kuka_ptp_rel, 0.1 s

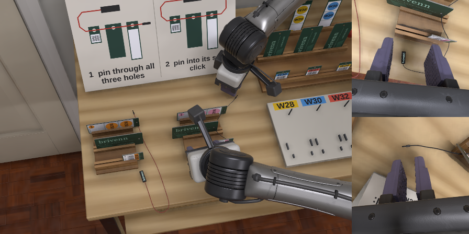R joints 0 9 -42 86 7 -80 74, 307 -75 43, 0 0 -100, 55 83 0, 16. L joints -1 13 -20 87 45 -66 112, 388 117 90, 12 -56 -82, -98 -22 0, 46. Torso joints 668. Base. Camera 475 443 884, -3 -46 -89, -100 4 2

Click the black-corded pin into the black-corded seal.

R: PTP_REL {A1 0.07, A2 0.00, A3 -0.25, A4 -0.05, A5 -0.06, A6 0.05, A7 -4.48}
R: GRIP(16.3)
